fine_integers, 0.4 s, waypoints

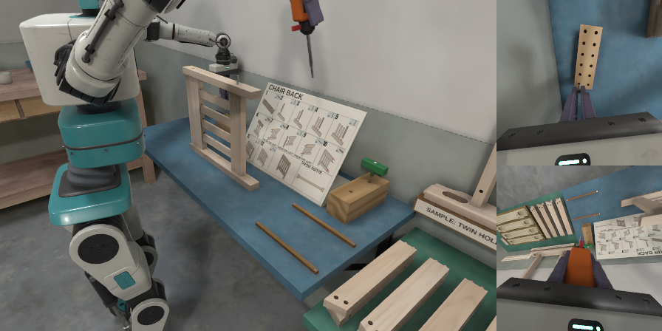R 463 -337 519, 41 -13 -90, 13 99 -8, 42. L 540 443 119, 0 0 -100, -94 -35 0, 8. Base. Camera 101 -909 563, 33 81 -49, 93 -38 1
46291,-33718,51910,1505,27060,-1516,4183,53979,44302,11928,25796,-17911,87,843,0,0,0

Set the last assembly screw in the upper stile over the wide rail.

46252,-33670,52029,1503,27057,-1517,3182,48040,36561,24727,25770,-17898,362,43,0,4,1
